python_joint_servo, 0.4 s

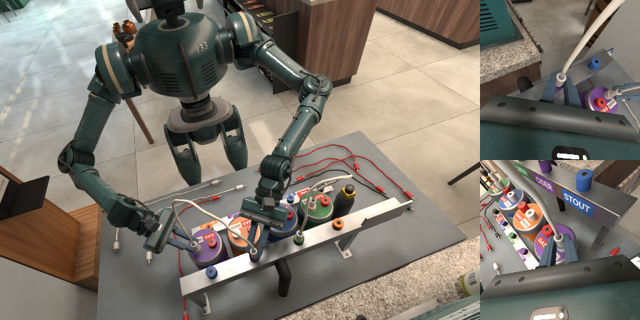R joints 41 44 -49 91 -97 45 148, 565 -139 202, 44 67 -60, 83 -56 -1, 16. L joints 75 26 -84 76 64 -35 17, 661 20 266, 60 -51 -61, -65 -76 0, 16. Torso joints 475. Base. Camera 868 -19 868, -63 12 -76, 30 95 -10
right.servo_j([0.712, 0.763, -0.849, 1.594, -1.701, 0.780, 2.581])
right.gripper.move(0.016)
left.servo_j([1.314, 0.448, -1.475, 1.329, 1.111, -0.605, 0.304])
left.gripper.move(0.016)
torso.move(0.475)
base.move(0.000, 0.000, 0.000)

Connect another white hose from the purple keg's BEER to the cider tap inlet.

right.servo_j([0.711, 0.759, -0.846, 1.588, -1.693, 0.773, 2.569])
right.gripper.move(0.030)
left.servo_j([1.316, 0.445, -1.474, 1.327, 1.113, -0.608, 0.304])
left.gripper.move(0.029)
torso.move(0.476)
